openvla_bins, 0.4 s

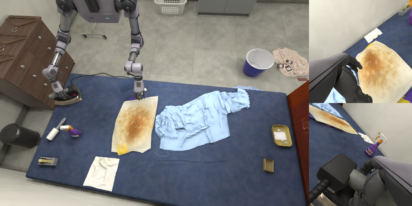R -819 -95 1550, 9 42 90, 42 81 -42, 67, tips 15 3 124, 24 85 125, 5 85 125, -14 85 122, -36 85 110. L -128 -77 1362, 8 42 90, 6 -91 42, 75, tips 15 -2 124, 25 -92 125, 5 -92 125, -15 -91 122, -37 -91 108. Base. Camera 1418, -8 -42 -90

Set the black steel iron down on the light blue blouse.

129 132 137 128 128 128 139 128 133 128 128 123 128 128 123 128 128 123 128 129 124 128 128 128 128 128 128 128 201 128 128 128 128 128 128 128 128 128 128 128 128 128 128 128 128 128 128
